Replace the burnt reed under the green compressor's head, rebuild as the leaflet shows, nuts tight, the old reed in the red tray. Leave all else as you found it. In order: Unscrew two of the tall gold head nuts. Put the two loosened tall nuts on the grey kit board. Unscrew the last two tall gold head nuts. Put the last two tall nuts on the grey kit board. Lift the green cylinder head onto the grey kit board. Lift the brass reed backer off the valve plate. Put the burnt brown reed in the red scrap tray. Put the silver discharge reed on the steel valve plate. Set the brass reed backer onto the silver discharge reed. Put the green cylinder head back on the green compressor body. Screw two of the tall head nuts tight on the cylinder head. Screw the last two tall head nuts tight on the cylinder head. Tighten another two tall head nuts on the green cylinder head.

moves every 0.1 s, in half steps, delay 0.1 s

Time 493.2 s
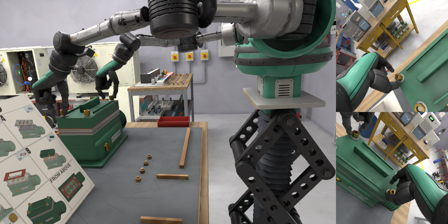C516 R442544470500600500400500502014t515526624i515567625m507543574r490540566l479539559e523499535 L412546424500600500594500466015t516475625i515434625m506457574r490460566l478461559e505486369

R513498532t499500500 L522496525e502486500
R504498542 L516498540t502501500
R502500540i499499500 L514500538500498500500i500501500
R480502529i499494499 L491500536t501501501
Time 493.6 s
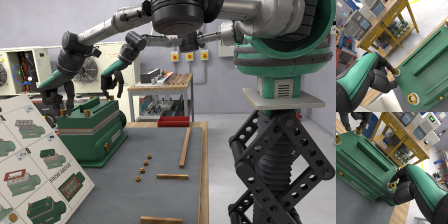C516 R445544474500600500400500501015t515528624i516571626m507543574r490540566l479539559e525500540 L417546426499600500594500467014t514472624i514430626m506457574r490460566l478461559e506484365

R459500510500498500500i500493499 L465498525i501505500
R466498487i500497500 L464498499i500502500
R487498470500498500500i501500500 L480502473500498500500
R498498460i500501500e487492478 L486500460
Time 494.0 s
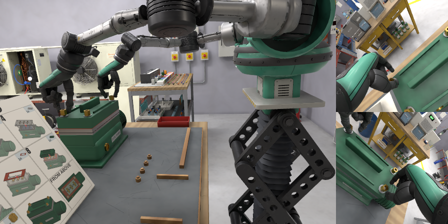C516 R440544477501600500400501500012t515527624i515565625m507543574r490540566l479539559e525500538 L413546431500600500594500467013t515474625i515434626m506457574r490460566l478461559e504486372

R500498460500498500500 L488502457500498500500t495498499
R522498468t505504500 L510502460500498500500t492495499e512490470
R541500490500498500500t505505499 L534502473t494492498e520482455
R534500513t501502500 L536500501500498500500t499497499
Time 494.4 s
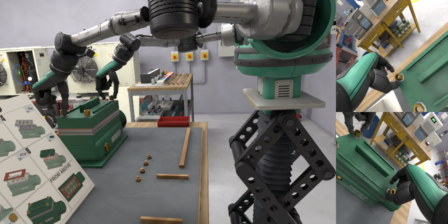C516 R442544470501600500400501499014t514526625i515566625m507543574r490540566l479539559e523499535 L413546424500600500595500469014t515474625i515434626m506457574r490460566l478461559e505486368

R513500532500498500500 L522498527t501500500
R504500540t499499500 L516498538
R500502542 L512500539i500501500
R478502531 L489500536500500500500i501504499
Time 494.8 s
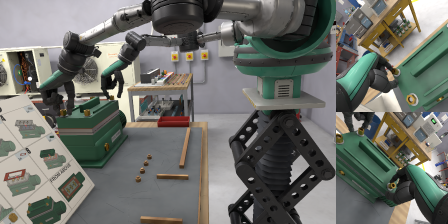C516 R445544473500600500400500497014t516528625i515571626m507543574r490540566l479539559e526499541 L417546426500600500595500470014t514472624i514430626m506457574r490460566l478461559e506484365

R459500510500498500500i500494499 L463498526500498500500i501506499
R468498487 L465498499i501502499
R489500469i500499500 L482500474
R500500460 L488500459500498500500i500499500
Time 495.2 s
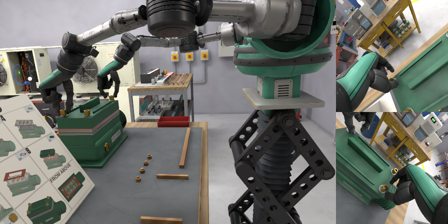C516 R440544477501600500400501497012t515527624i515566625m507543574r490540566l479539559e525500539 L413546431500600500596500471013t515473625i515434625m506457574r490460566l478461559e503485372

R502500457500498500500i500501500 L488502457
R522500470t505504500 L510502460t492496499
R541500492500498500500t503505500e512496527 L534502473500498502500t493493498e521484452
R535500515t501501500 L536500501t498497499e514484470
